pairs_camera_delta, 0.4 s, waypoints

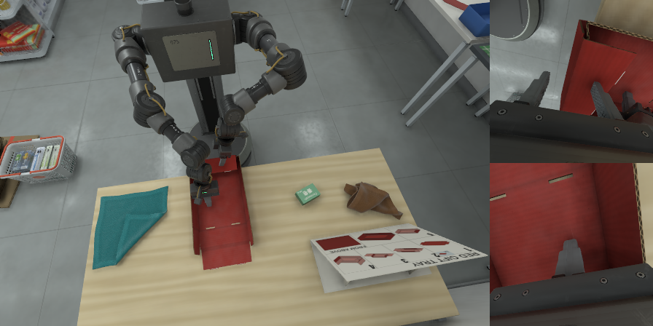R -156 176 1012, 7 71 70, -99 15 -5, 0. L -107 -31 1031, -23 50 84, 16 87 -47, 69. Base. Camera 995, -2 -45 -89

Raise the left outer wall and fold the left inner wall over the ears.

R: position x=+0 y=+5 z=+9 rotation rx=+0.5 ry=+0.0 rz=-0.1 | L: position x=+0 y=+9 z=+17 rotation rx=+1.2 ry=-0.1 rz=+0.2 grip=-1 | base forward=+0 left=+0 turn_left=+0.0
